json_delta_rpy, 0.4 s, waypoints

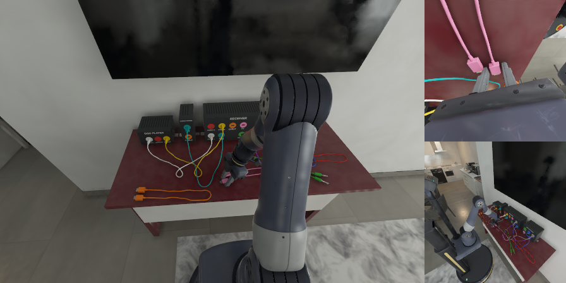R 419 45 15, -10 36 -93, -96 -28 0, 31. Base. Head -6 46. Camera 21 146 676, 69 -7 -72, -10 -100 0

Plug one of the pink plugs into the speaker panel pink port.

{"arm": {"position": {"x": 1.1, "y": -5.1, "z": -1.0}, "rotation": {"roll": -0.1, "pitch": 0.1, "yaw": -0.1}}, "base": {"forward": -0.1, "left": 0.0, "turn_left": 0.0}}
